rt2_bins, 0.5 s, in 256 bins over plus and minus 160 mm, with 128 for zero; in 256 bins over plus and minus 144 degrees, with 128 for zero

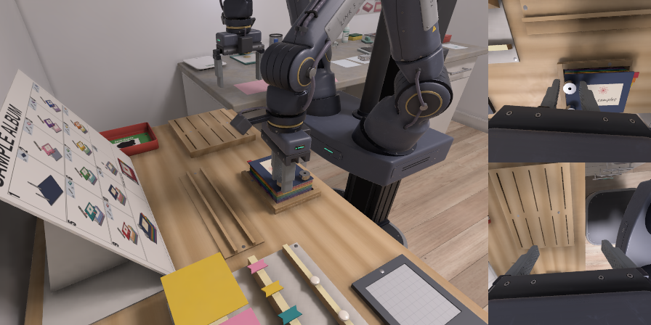R 374 -120 167, 0 0 -100, -100 -1 0, 110. L 452 212 64, 0 1 -100, -14 -99 -1, 33. Base. Camera 722 581 413, -37 -74 -56, -89 46 -2

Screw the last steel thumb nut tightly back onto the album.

0 128 128 128 128 128 128 0 128 128 128 128 128 123 231 128 128 128
